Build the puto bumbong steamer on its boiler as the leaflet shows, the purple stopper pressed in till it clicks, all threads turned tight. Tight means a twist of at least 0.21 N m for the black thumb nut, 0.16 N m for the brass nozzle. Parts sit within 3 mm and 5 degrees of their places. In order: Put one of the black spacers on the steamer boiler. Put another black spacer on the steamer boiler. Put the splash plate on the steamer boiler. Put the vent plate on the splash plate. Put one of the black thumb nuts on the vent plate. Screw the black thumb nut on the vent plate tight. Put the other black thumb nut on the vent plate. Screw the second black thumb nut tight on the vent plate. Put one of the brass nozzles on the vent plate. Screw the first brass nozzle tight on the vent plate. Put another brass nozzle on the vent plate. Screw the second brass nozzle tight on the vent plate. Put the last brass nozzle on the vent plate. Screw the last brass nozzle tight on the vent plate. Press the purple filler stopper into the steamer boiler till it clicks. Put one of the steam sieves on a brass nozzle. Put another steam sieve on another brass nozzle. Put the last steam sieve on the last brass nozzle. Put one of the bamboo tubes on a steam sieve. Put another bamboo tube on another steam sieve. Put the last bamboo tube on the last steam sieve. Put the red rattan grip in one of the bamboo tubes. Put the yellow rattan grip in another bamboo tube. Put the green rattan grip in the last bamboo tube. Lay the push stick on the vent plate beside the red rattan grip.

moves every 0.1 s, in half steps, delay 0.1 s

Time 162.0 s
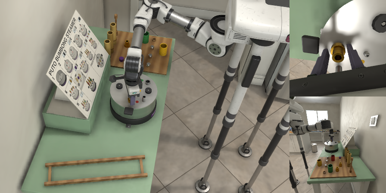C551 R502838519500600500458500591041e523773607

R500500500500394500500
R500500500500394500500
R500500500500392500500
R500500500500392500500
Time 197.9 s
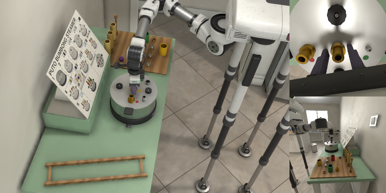C551 R505839536500600500498500600042e532771622

hold
R500476500e503494501
R501452502498498501500e508488507
R499442507498494501500
R499448516500490500500
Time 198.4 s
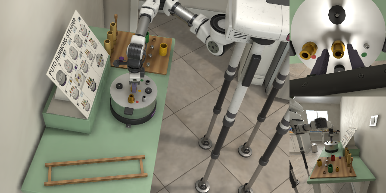C551 R505832536500600499497501600042e534768623

R499468531502480499500
R501488544500470500500
R499500560500460500500
R499504573500450500500
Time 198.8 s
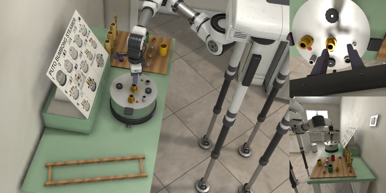C551 R505826544500600500479500598042e540768630

R500510584500442500500
R499518593500438500500
R499522598500434500500
R500522599500432500500
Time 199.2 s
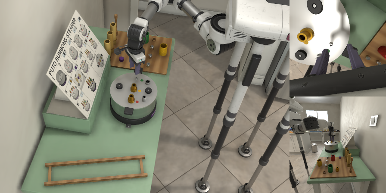C551 R505829563500600499440500580042e554774642

R500522599500432500500
R500522599501432502500
R500522599503432501500e571528533
R500522599502434499500e565530527
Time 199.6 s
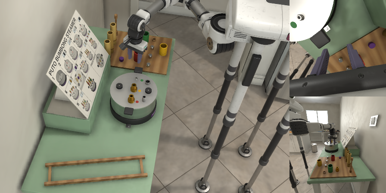C551 R505834584499600499409500541042e570780651

R499522598500434500500
R499522598500432500500
R497522598501432502500
R497522598501432502500
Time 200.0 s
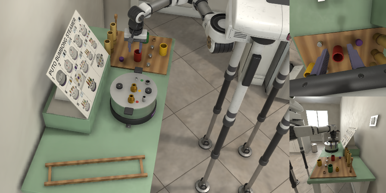C551 R505838606500600499400500492042e583785655

R500522599502432499500
R500522599502432499500
R499522598500434500500
R498520596501436502500
